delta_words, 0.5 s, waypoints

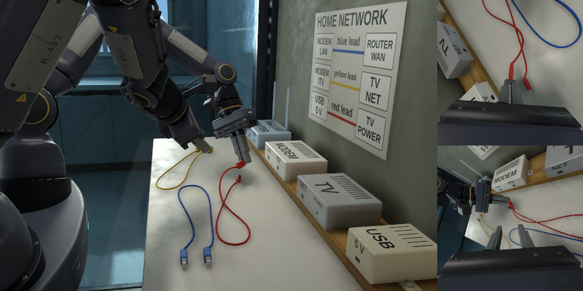R -36 216 782, 38 64 67, 37 56 -75, 34. L 68 305 915, 28 88 -39, -72 46 52, 3. Base. Camera 372, 0 28 96, 100 0 0

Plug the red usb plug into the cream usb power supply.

R right 10 down 23 away 18 tipaway 0 L left 22 up 14 near 27 tipnear 11 cw 15 tipright 11 close 3 B500500500
